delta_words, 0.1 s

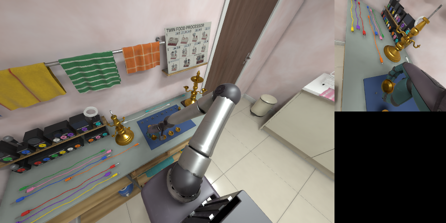R -105 752 427, -2 100 0, -98 -2 21, 36, tips 15 17 125, 24 67 125, 6 68 125, -10 43 56, -22 42 51. Base. Camera 1655, 0 74 68, 100 0 0

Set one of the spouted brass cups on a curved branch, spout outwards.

R left 52 up 40 away 28 cw 10 tipright 1 close 15t501513498i499493498m500494498r500500500l501499501 B500500500
